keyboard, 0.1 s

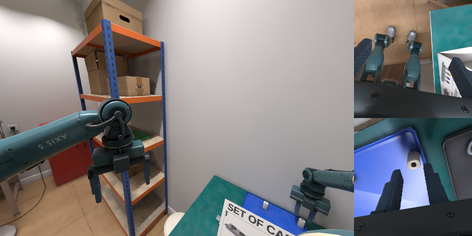R 575 563 415, -1 100 -1, 66 0 -75, 30. L -142 260 267, 0 100 0, 88 0 47, 110. Base. Camera 632, 0 24 97, 100 0 0

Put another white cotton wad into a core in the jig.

R> d1 s1 e1
